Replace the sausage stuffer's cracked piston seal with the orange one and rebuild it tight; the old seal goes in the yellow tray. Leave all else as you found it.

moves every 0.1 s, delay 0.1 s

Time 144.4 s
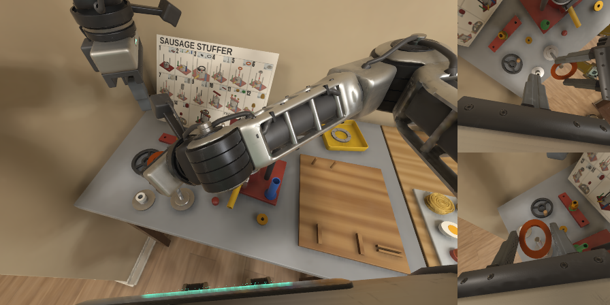C555 R463579301438566543557500582056e560537310 L459560319500600500528500404000e396512283 E496554

hold
R500501500
R500506500
R501512500
R501520500e500509498
R501527500
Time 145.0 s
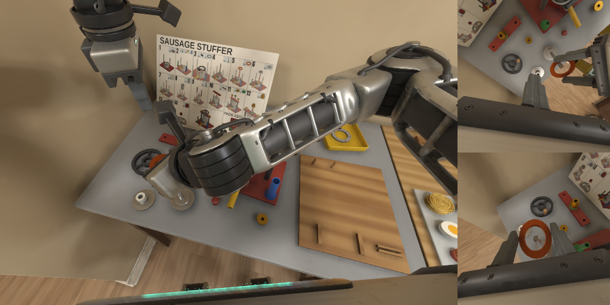C555 R463583301438566543557500582056e561539310 L459560319500600500528500404000e396512283 E496554

R501534499
R501539500
R500541500e500525493
R500541500e500523493
R500541500e500523492
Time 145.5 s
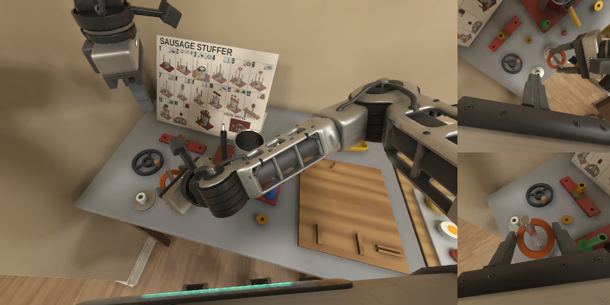C555 R463605301438566543557500582064e561553307 L459560318500600500528500404000e396512283 E496554

R501540499
R501535499
R500528500
R500520500
R500514500
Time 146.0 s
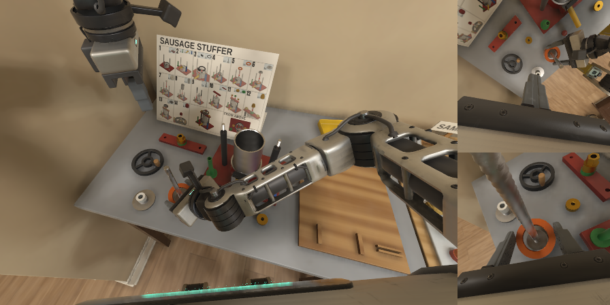C555 R463622301438566543557500582067e561564302 L459560319500600500528500404000e396512283 E496554

R500507500
R500502500
hold
hold
R500500501498500497500e495491505
R500501501496500494500
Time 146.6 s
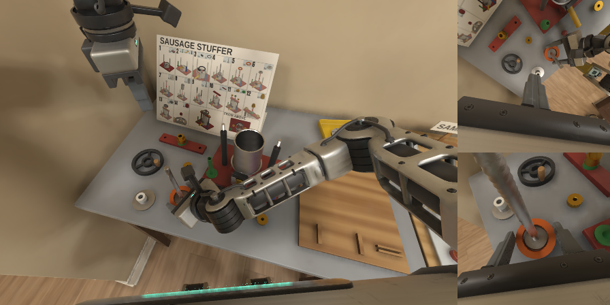C555 R463624301438566543557500582068e561565301 L459560319500600500528500404000e396512283 E496554

R499502501495500493500
R499503500495500494500
R500503500497500496500
R500504500
R500505500
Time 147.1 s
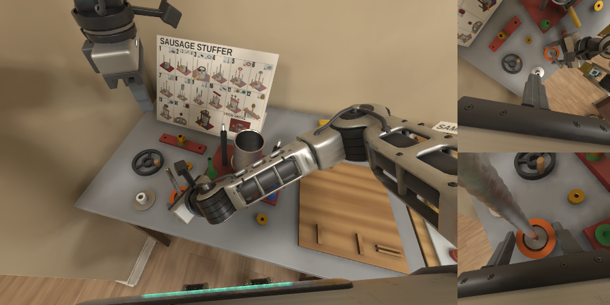C555 R463625301445575538557500582068e557560304 L459560318500600500528500404000e396512283 E496554

R500506500
R500508500
R501510500
R501511500
R501511499
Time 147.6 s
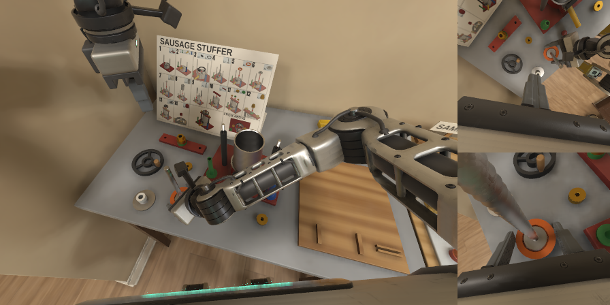C555 R462627302445574538557500582068e557562303 L459560319500600500528500404000e396512283 E496554

hold
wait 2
R501509499
R501506499
R501504499
R501501499499500499518
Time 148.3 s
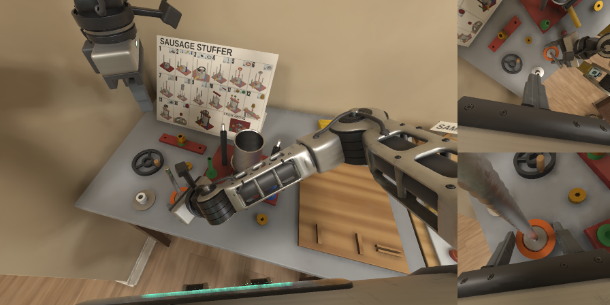C555 R462627301444574538557500582068e557562303 L459560319500600500528500404000e396512283 E496554

hold
hold
hold
R500499500
R503494498
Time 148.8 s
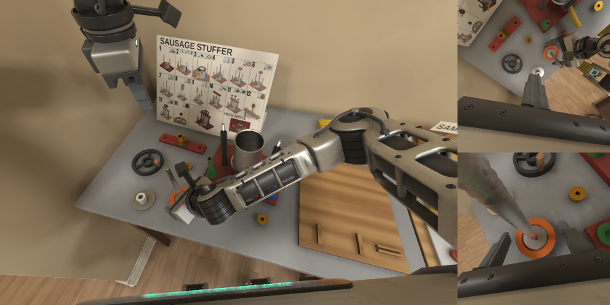C555 R463627301445575538557500582086e557562303 L459560319500600500528500404000e396512283 E496554

R507488495e505491504
R513479491
R516471488
R510471482501502500500
R500476477501505501464
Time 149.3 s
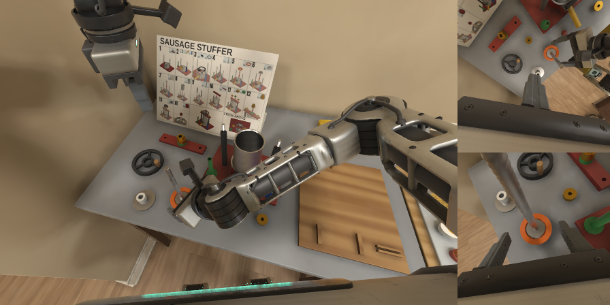C555 R468616297445574538557500582086e561557305 L459560319500600500528500404000e396512283 E496554

R484482472502507502500e469513496
R471485473503509503500e452517492
R461487482503511503500e446516488
R458490494503511503500e449511486
R460502507503510503500e459509485
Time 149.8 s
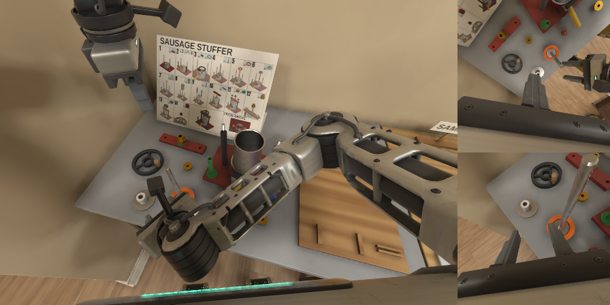C555 R453607285450570551571499571050e539564300 L459560319500600500528500404000e396512283 E496554

R464516516503509503500e470511484
R472524521502507502500e480511486 L500500500
R480527521501505502500e488509489
R488523516e494506493
R493516510
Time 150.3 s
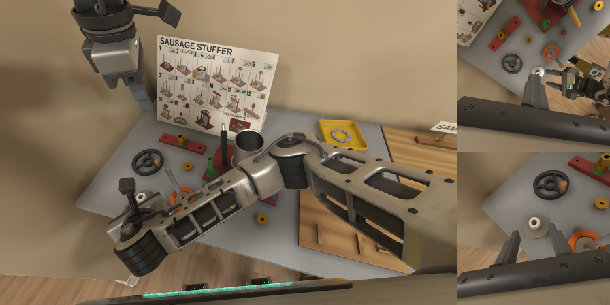C555 R439618294454566559579500561050e528568293 L459560318500600500528500404000e396512283 E496554

R497508506
hold
hold
hold
R498506504
R494512509
